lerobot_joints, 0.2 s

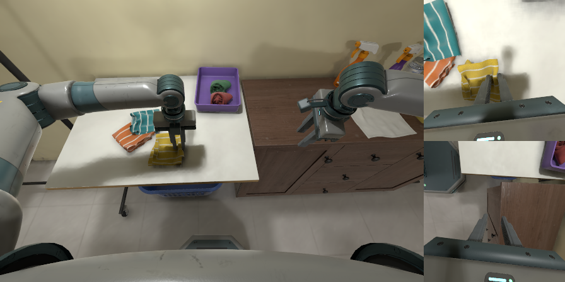R joints 78 63 -85 136 71 -87 -12, 477 -296 945, 21 0 -98, 97 -9 21, 40. L joints 72 32 -89 114 72 -92 88, 509 125 845, -1 6 -100, 11 -99 -6, 20. Torso joints 731. Base. Head 0 56. Camera 126 -1 1444, 56 0 -83, 0 -100 0
{"right_j1.pos": 78.4, "right_j2.pos": 63.0, "right_j3.pos": -85.1, "right_j4.pos": 136.1, "right_j5.pos": 70.8, "right_j6.pos": -86.7, "right_j7.pos": -11.7, "right_grip.pos": 31, "left_j1.pos": 71.6, "left_j2.pos": 31.9, "left_j3.pos": -89.2, "left_j4.pos": 113.8, "left_j5.pos": 72.2, "left_j6.pos": -91.7, "left_j7.pos": 88.5, "left_grip.pos": 16, "t1.pos": 730.9, "forward.pos": 0.0, "left.pos": 0.0, "turn_left.pos": 0.0, "pan.pos": 0.0, "tilt.pos": 56.0}

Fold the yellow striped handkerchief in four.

{"right_j1.pos": 78.4, "right_j2.pos": 63.0, "right_j3.pos": -85.1, "right_j4.pos": 136.1, "right_j5.pos": 70.8, "right_j6.pos": -86.7, "right_j7.pos": -11.7, "right_grip.pos": 31, "left_j1.pos": 71.4, "left_j2.pos": 32.9, "left_j3.pos": -89.4, "left_j4.pos": 114.6, "left_j5.pos": 71.5, "left_j6.pos": -91.5, "left_j7.pos": 88.4, "left_grip.pos": 8, "t1.pos": 730.9, "forward.pos": -0.1, "left.pos": -0.1, "turn_left.pos": 0.0, "pan.pos": 0.2, "tilt.pos": 55.8}
